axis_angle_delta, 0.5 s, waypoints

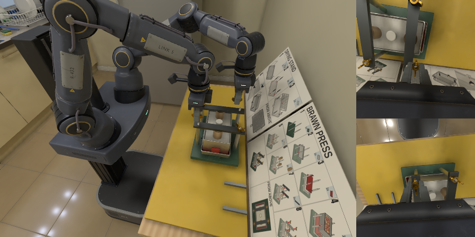R 444 -55 199, -1 0 -100, -1 100 0, 16. L 585 79 190, -1 -1 -100, -6 100 -1, 16. Base. Camera 514 -541 665, -20 69 -70, 97 24 -5

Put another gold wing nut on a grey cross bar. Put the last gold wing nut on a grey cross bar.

right position: 0.5 -0.1 -0.9; rotation: -0.56 -0.82 -0.10 0.1; gripper: 0.0
left position: 1.7 -2.3 0.2; rotation: 0.03 -0.01 -1.00 3.0; gripper: 0.0
base: 0.0 0.0 0.0
